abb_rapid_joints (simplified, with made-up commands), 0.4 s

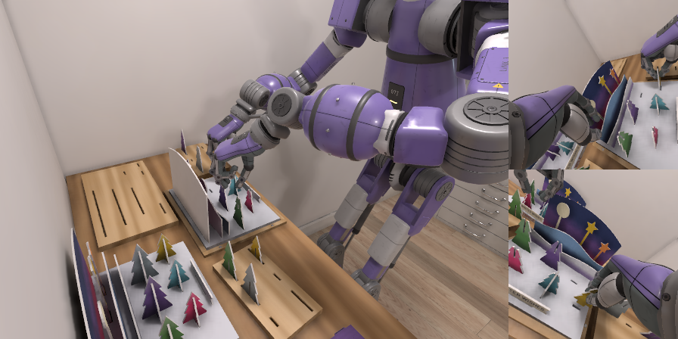R joints 25 39 -27 112 21 -62 29, 468 -195 884, 10 1 -100, 98 16 10, 0, tips 15 40 125, 23 53 126, 6 54 125, -10 42 57. L joints 81 37 -83 103 43 -53 43, 512 33 959, 5 -4 -100, -84 53 -7, 13, tips 15 -33 124, 23 -61 126, 7 -61 125, -10 -40 66. Torso joints 507. Base. Camera 697 573 1337, -35 -78 -52, -92 39 3
T_ROB_R: MoveAbsJ [25.2,38.8,-26.8,112.1,20.6,-62.1,28.7], v10, fine, tool0;
T_ROB_R: g_MoveTo 0.0;
T_ROB_R: Set_thumb [15.0,40.2,124.7];
T_ROB_R: Set_index [23.5,52.8,125.9];
T_ROB_R: Set_middle [6.5,53.7,125.3];
T_ROB_R: Set_ring [-9.8,42.1,56.8];
T_ROB_L: MoveAbsJ [80.7,37.1,-83.3,102.7,43.5,-53.3,42.7], v10, fine, tool0;
T_ROB_L: g_MoveTo 13.2;
T_ROB_L: Set_thumb [14.8,-32.9,124.2];
T_ROB_L: Set_index [23.4,-60.9,125.8];
T_ROB_L: Set_middle [6.7,-61.3,125.4];
T_ROB_L: Set_ring [-10.0,-40.1,65.7];
Set_torso [507.2];
Set_base [0.0,0.0,0.0];

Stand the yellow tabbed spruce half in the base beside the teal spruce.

T_ROB_R: MoveAbsJ [24.9,38.6,-27.0,111.4,20.2,-61.3,28.6], v20, fine, tool0;
T_ROB_R: Set_thumb [16.9,55.6,118.4];
T_ROB_R: Set_index [21.8,44.5,122.6];
T_ROB_R: Set_middle [5.6,46.6,122.3];
T_ROB_L: MoveAbsJ [78.7,39.0,-81.1,103.4,34.5,-61.7,58.3], v150, fine, tool0;
T_ROB_L: g_MoveTo 13.4;
T_ROB_L: Set_thumb [14.7,-32.8,124.3];
T_ROB_L: Set_middle [6.7,-61.3,125.5];
T_ROB_L: Set_ring [-10.0,-39.9,65.5];
Set_base [0.3,0.1,0.0];
